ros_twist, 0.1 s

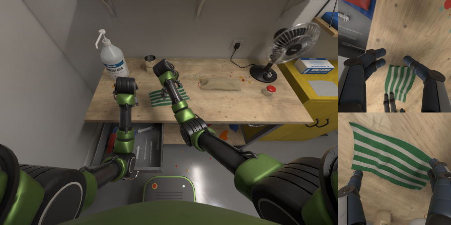R 683 -14 984, 2 1 -100, -70 71 -1, 126, tips 0 -75 145, 12 75 146, -12 75 146. L 580 212 1012, 9 2 -100, 95 29 9, 35, tips 0 26 145, 12 -25 147, -12 -25 147. Base. Head 0 58. Camera 104 1 1638, 53 0 -85, 0 -100 0

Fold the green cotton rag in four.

right_twist: {linear: {x: 0.017, y: 0.029, z: -0.031}, angular: {x: -0.01, y: 0.09, z: -0.66}}
right_gripper: {position: 0.126}
right_thumb: {thumb_x: 0.000, thumb_y: 0.000, thumb_z: 0.000}
right_index: {index_x: 0.000, index_y: 0.000, index_z: 0.000}
right_middle: {middle_x: 0.000, middle_y: 0.000, middle_z: 0.000}
left_twist: {linear: {x: 0.000, y: 0.000, z: 0.000}, angular: {x: 0.00, y: 0.00, z: 0.00}}
left_gripper: {position: 0.034}
left_thumb: {thumb_x: 0.000, thumb_y: 0.000, thumb_z: 0.000}
left_index: {index_x: 0.000, index_y: 0.000, index_z: 0.000}
left_middle: {middle_x: 0.000, middle_y: 0.000, middle_z: 0.000}
cmd_vel: {linear: {x: 0.000, y: 0.000}, angular: {z: 0.00}}
head: {pan: 0.00, tilt: 0.00}
